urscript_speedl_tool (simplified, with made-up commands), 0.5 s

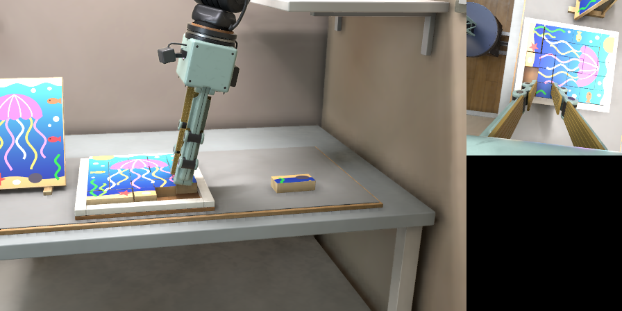R -88 357 1015, -20 98 -4, -21 0 98, 41. Base. Camera 1164, 1 31 95, 100 -2 0

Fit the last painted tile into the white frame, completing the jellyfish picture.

speedl(in_tool([0.003, -0.007, -0.024, -0.01, 0.01, 0.06]), a=5)
rq_move(134)
set_base([0.000, 0.000, 0.000])
